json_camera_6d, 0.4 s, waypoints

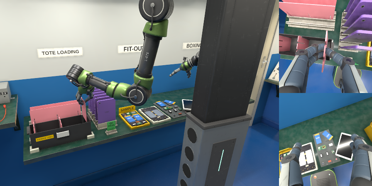R 308 -135 1510, -23 47 85, 96 -1 26, 126, tips 0 -75 146, 12 74 147, -12 74 147. L -334 51 1181, -33 68 65, 86 -8 51, 0, tips 0 6 145, 12 -9 146, -12 -8 146. Base. Camera 1542, 3 -93 -37
{"right": {"position": [0.308, -0.135, 1.510], "rotation": [-0.133, -0.883, 0.449, 0.965, -0.011, 0.263], "gripper": 0.126, "thumb": [0.000, -0.075, 0.146], "index": [0.012, 0.074, 0.147], "middle": [-0.012, 0.074, 0.147]}, "left": {"position": [-0.334, 0.051, 1.181], "rotation": [-0.397, -0.725, 0.563, 0.858, -0.075, 0.509], "gripper": 0.000, "thumb": [0.000, 0.006, 0.145], "index": [0.012, -0.009, 0.146], "middle": [-0.012, -0.008, 0.146]}, "base": [0.000, 0.000, 0.000]}

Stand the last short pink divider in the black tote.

{"right": {"position": [0.308, -0.135, 1.509], "rotation": [-0.132, -0.883, 0.450, 0.965, -0.010, 0.264], "gripper": 0.126, "thumb": [0.000, -0.075, 0.146], "index": [0.012, 0.074, 0.147], "middle": [-0.012, 0.074, 0.147]}, "left": {"position": [-0.335, 0.062, 1.186], "rotation": [-0.398, -0.725, 0.562, 0.857, -0.075, 0.510], "gripper": 0.000, "thumb": [0.000, -0.006, 0.139], "index": [0.012, 0.001, 0.142], "middle": [-0.012, 0.002, 0.142]}, "base": [0.000, 0.000, 0.000]}
